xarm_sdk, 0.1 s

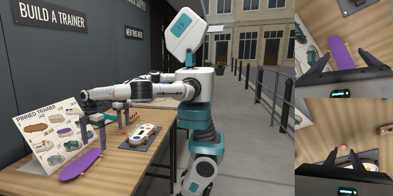R 483 111 59, -1 0 -100, -38 -93 1, 51. L 485 445 82, 0 0 -100, -97 24 0, 120. Base. Camera -77 1210 526, 33 -92 -23, -94 -33 -3
right.set_servo_cartesian([482.8, 110.7, 58.9, 179.6, 0.3, -22.1])
right.set_gripper_position(336)
left.set_servo_cartesian([484.7, 444.8, 82.3, 179.9, -0.2, -103.8])
left.set_gripper_position(795)
base.move(0.0, 0.0, 0.0)

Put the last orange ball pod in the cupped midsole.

right.set_servo_cartesian([486.3, 112.7, 44.3, 180.1, -0.1, -22.1])
right.set_gripper_position(338)
left.set_servo_cartesian([498.9, 489.7, 72.1, 180.2, 0.2, -95.5])
